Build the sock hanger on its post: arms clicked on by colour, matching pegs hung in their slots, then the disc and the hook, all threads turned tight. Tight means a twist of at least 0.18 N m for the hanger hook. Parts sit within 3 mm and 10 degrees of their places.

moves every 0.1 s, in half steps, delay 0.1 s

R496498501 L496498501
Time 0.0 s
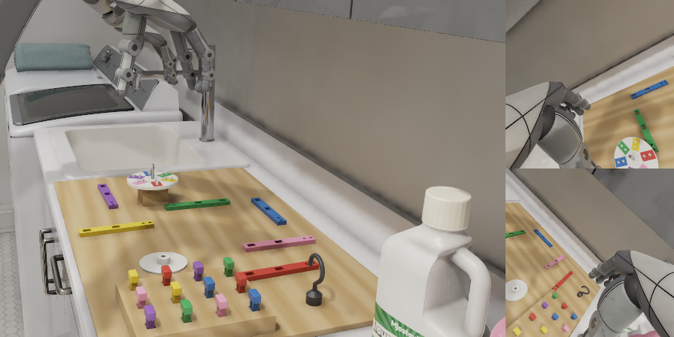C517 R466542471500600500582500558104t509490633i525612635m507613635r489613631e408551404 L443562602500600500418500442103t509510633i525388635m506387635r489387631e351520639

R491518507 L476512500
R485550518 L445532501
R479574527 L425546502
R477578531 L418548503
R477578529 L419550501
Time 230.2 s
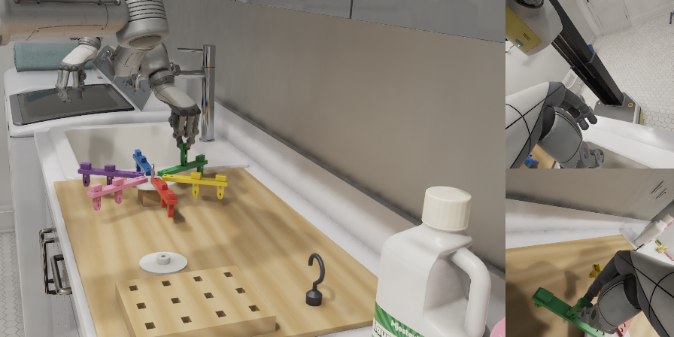C517 R462604623499600500576501436002t516537634i518562635m507549568r489547560e445524555 L375592696500600500538500592038t514477634i526423636m507423636r489457571e314504695

hold
R499498496
hold
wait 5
R499526496500500498500
R499550496e488532513
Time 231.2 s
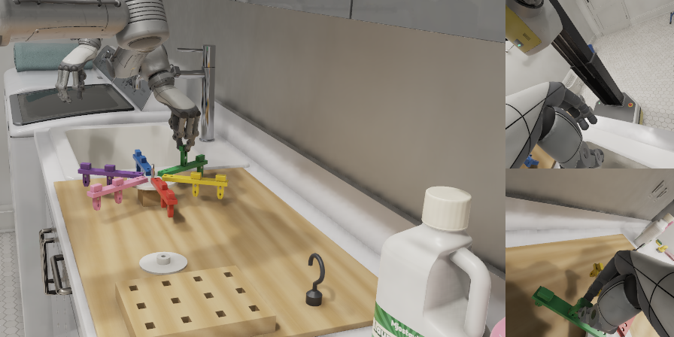C517 R462605623499600500576501436002t516537634i518562635m507549568r489547560e445525555 L375592696500600500538500592038t514477634i526423636m507423636r489457571e314504695

R498546498500498498500
R500522498
R499508496
hold
hold
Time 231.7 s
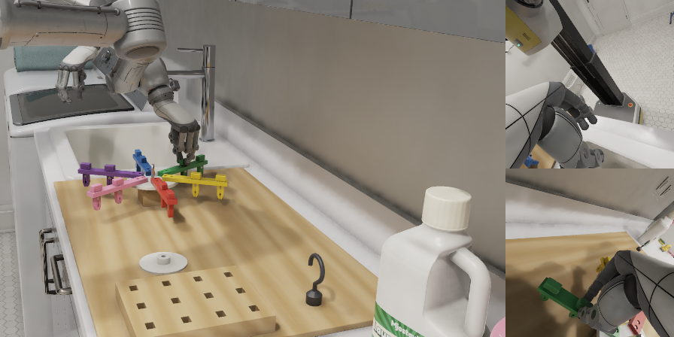C517 R462614623500600500577500436002t516537634i518562635m507549568r489547560e443530556 L375592696500600500538500592038t514477634i526423636m507423636r489457571e314504696

hold
Rt501509498i501493498
Rt499497501i500508502m499497512r500497504
Rt496478503i501520503m498503538r499493527
Rt494462501i502539501m498538561r498519561
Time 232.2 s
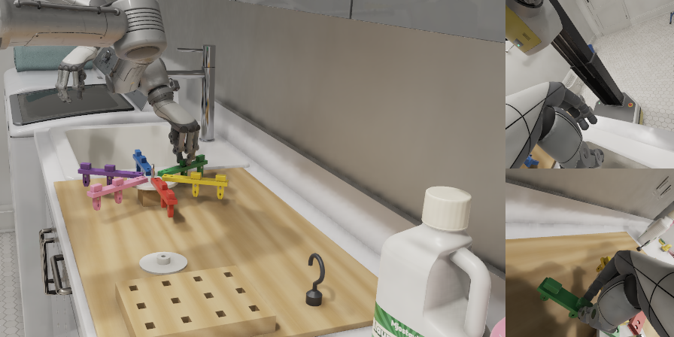C517 R462614623500600500577500436004t516536634i518566636m507546576r489544563e443530556 L375592696500600500538500592038t514477634i526423636m507423636r489457571e314504696

Rt494463499i506538499m500564551r498557564
Rt496477497i505525497m501557525r500570538
Rt498486497i504512497
Rm501510499r501518499
Rm500504500r500507499
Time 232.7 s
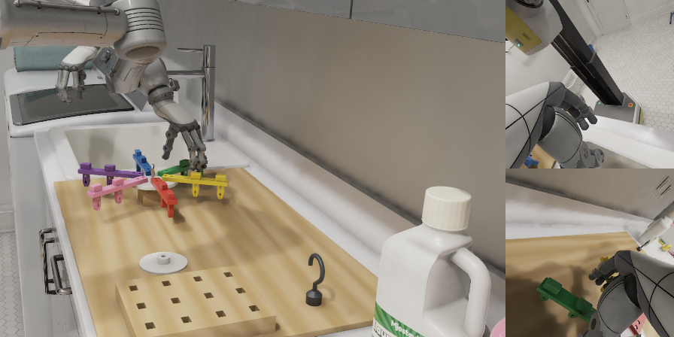C517 R462614623500600500577500436102t509492634i524610635m506610636r488609632e444530556 L375592696500600500538500592038t514477634i526423636m507423636r489457571e314504696

R499482494506496501500t501505501i500495501m500496500r500496500
R499454490516486502500t501509501i500491501m500491500r500491500
R502440470524468503500t502511501i500489501m500488500r500489500
R503446444525450507500t502510500i500490500m500489500r500490500
R504466422523440509500t502509500i500490500m500490500r500490500e566458359
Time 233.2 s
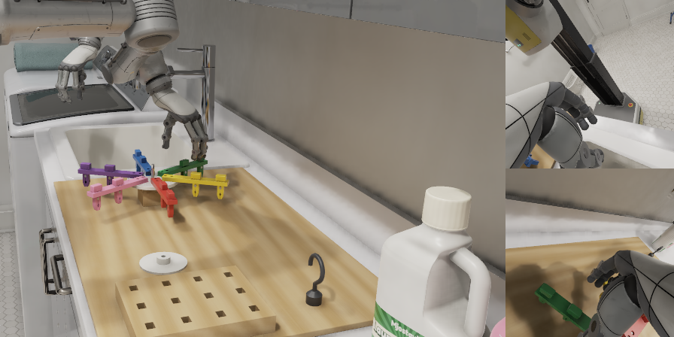C517 R462605620498599512586508450084t510501634i524601636m506601635r488601632e450523547 L375592697500600500538500592038t514477634i526423636m507423636r489457571e314504696

R503484414521436511500t501509500i500491500m500490500r500489500
R501498413517436512500t502509500i500490500m500489500r500489500
R501506413514436514500t501509500i500490500m500489500r500489500
R501508413512434514500t501509500i500491500m500495500r500495500
R503508414508434513500t500503500i500496500m500495500r500496500e505494366
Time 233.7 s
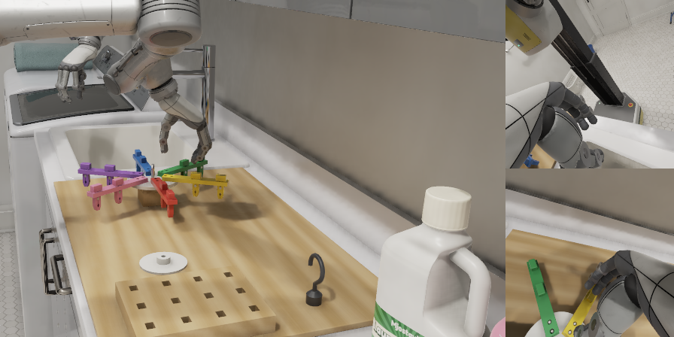C517 R462602599478595521597521508053t513515634i524585636m506584635r489584632e464518507 L375592696500600500538500592038t514477634i526423636m507423636r489457571e314504695

R503508414506434513500t500503500i500497500e494482386
R503508416505434511500t500500499m500499500e488474404
R501508415503436508500t500506499i500496499m500499499e485468428
R500506417501436506500t500501500i500500499m500499500
R502506418500436504500t500501500i500499500
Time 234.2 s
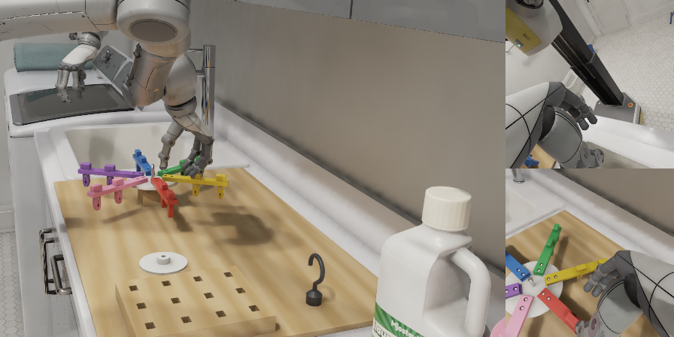C517 R461604577461592506574528562043t514521634i524579635m506581635r489581632e462513478 L375592696500600500538500592038t514477634i526423636m507423636r489457571e314504696

R502508418500436500500i501502500
R500506419500434496500
R496506417501434494500i500501500m500501500
R496506417503434492500
R495506415505436491500
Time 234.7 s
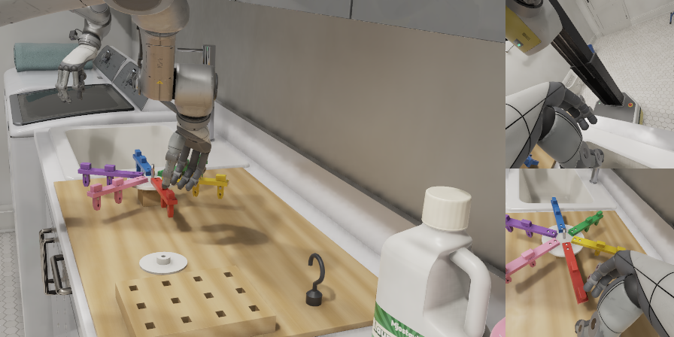C517 R462606555467593484527525593044t514520634i525581635m506581635r489581632e458502470 L375592696500600500538500592038t514477634i526423636m507423636r489457571e315504696

R495506413507436489500
R495508413509434489500
R495512415511434489500
R494518417515436490500e478528447
R494532421519434492500e483534458
